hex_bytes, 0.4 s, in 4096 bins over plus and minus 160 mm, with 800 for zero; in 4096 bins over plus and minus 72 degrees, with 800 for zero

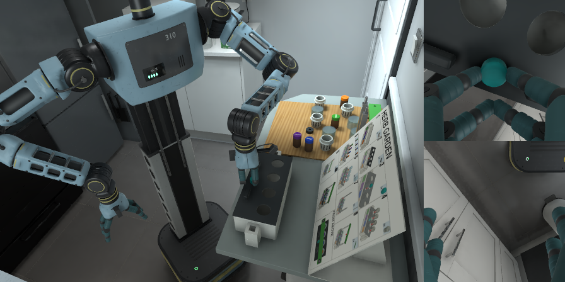R -399 767 569, 0 100 0, 82 0 58, 112, tips 19 -66 131, 19 66 131, -19 66 131, -19 -66 131. L 22 670 625, 0 100 0, 2 0 -100, 19, tips 19 17 130, 19 -18 130, -19 -5 126, -19 4 126. Base. Camera 761, -9 62 78, 99 14 0

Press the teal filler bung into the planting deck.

8008008008008008000008008008008008008008008008008008008007FF8017F0800800800C358029FE91E80054DA118005FC9A78009F3993800800800
